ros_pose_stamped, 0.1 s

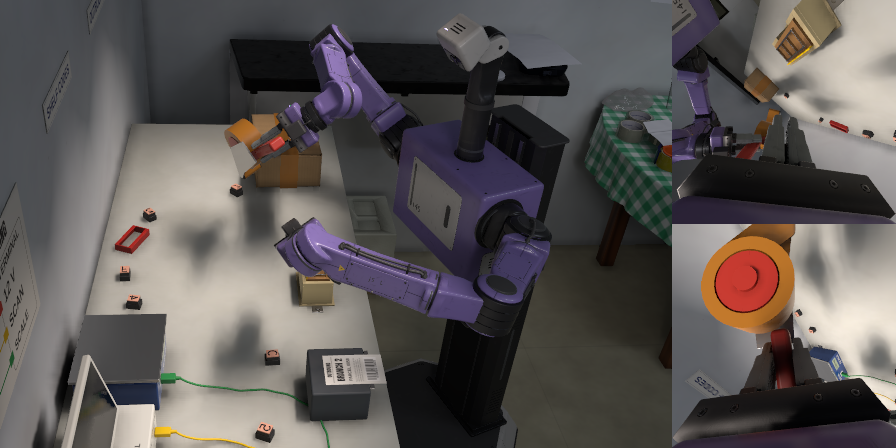R 489 -172 1135, 77 -25 -59, -40 53 -75, 26. L 510 61 1064, -25 -84 -48, 88 1 -48, 8. Base. Camera 1060 1201 1971, -40 -72 -57, -89 45 7
right_pose: {position: {x: 0.4888, y: -0.1725, z: 1.1355}, orientation: {x: -0.374, y: 0.810, z: -0.308, w: 0.331}}
right_gripper: {position: 0.0262}
left_pose: {position: {x: 0.5098, y: 0.0612, z: 1.0643}, orientation: {x: 0.516, y: 0.690, z: -0.477, w: 0.176}}
left_gripper: {position: 0.0080}
base: {forward: 0.0000, left: 0.0000, turn_left: 0.000}

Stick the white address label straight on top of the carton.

right_pose: {position: {x: 0.5023, y: -0.2324, z: 1.1034}, orientation: {x: -0.423, y: 0.819, z: -0.296, w: 0.250}}
right_gripper: {position: 0.0000}
left_pose: {position: {x: 0.4929, y: 0.0973, z: 1.0659}, orientation: {x: 0.421, y: 0.729, z: -0.505, w: 0.190}}
left_gripper: {position: 0.0122}
